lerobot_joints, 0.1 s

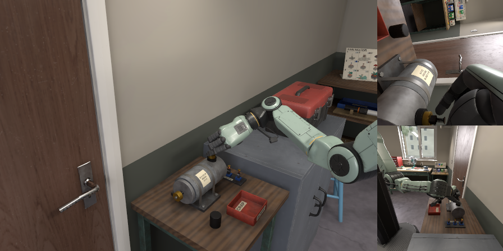R joints 11 25 75 60 -87 -130, 709 84 149, 63 33 -70, -35 93 12, 10, tips 19 35 149, 21 77 150, 8 52 90, -14 48 80. Torso joints 773. Camera -17 660 673, 77 -49 -41, -54 -84 1
{"j1.pos": 10.8, "j2.pos": 25.2, "j3.pos": 74.9, "j4.pos": 59.8, "j5.pos": -87.2, "j6.pos": -130.2, "grip.pos": 9, "thumb_x.pos": 19.3, "thumb_y.pos": 35.3, "thumb_z.pos": 149.0, "index_x.pos": 20.6, "index_y.pos": 76.5, "index_z.pos": 150.1, "middle_x.pos": 7.9, "middle_y.pos": 52.4, "middle_z.pos": 90.1, "ring_x.pos": -13.6, "ring_y.pos": 48.4, "ring_z.pos": 79.7, "t1.pos": 773.3}

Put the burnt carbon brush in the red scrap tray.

{"j1.pos": 10.8, "j2.pos": 25.2, "j3.pos": 74.9, "j4.pos": 59.7, "j5.pos": -87.2, "j6.pos": -130.1, "grip.pos": 4, "thumb_x.pos": 19.3, "thumb_y.pos": 40.8, "thumb_z.pos": 149.0, "index_x.pos": 21.1, "index_y.pos": 73.0, "index_z.pos": 150.1, "middle_x.pos": 7.8, "middle_y.pos": 52.7, "middle_z.pos": 89.9, "ring_x.pos": -13.6, "ring_y.pos": 48.3, "ring_z.pos": 80.0, "t1.pos": 773.3}
